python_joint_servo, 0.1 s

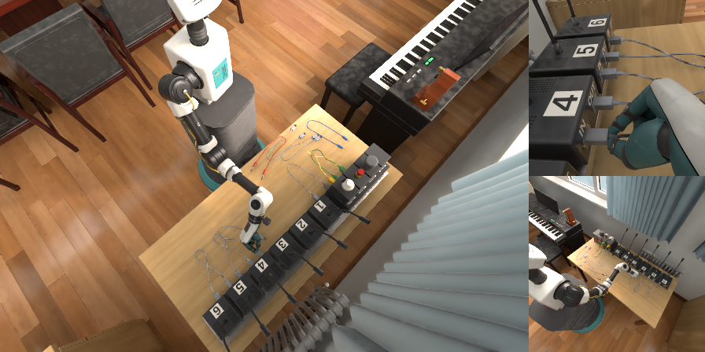R joints 28 10 67 -43 -72 132, 575 -457 51, 64 -27 -72, -39 -92 0, 0, tips 11 40 123, 16 56 127, 7 45 63, -10 41 57, -22 41 51. Torso joints 325. Base. Camera 651 -501 1199, -20 28 -94, 81 58 0
arm.servo_j([0.481, 0.175, 1.166, -0.752, -1.261, 2.307])
arm.gripper.move(0.000)
arm.move_thumb(0.011, 0.040, 0.123)
arm.move_index(0.016, 0.056, 0.127)
arm.move_middle(0.007, 0.045, 0.063)
arm.move_ring(-0.010, 0.041, 0.057)
arm.move_little(-0.022, 0.041, 0.051)
torso.move(0.325)
base.move(0.000, 0.000, 0.000)

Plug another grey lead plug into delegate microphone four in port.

arm.servo_j([0.505, 0.177, 1.126, -0.755, -1.230, 2.320])
arm.move_thumb(0.016, 0.053, 0.119)
arm.move_index(0.019, 0.037, 0.120)
arm.move_middle(0.007, 0.044, 0.063)
arm.move_ring(-0.010, 0.042, 0.056)
arm.move_little(-0.021, 0.041, 0.051)
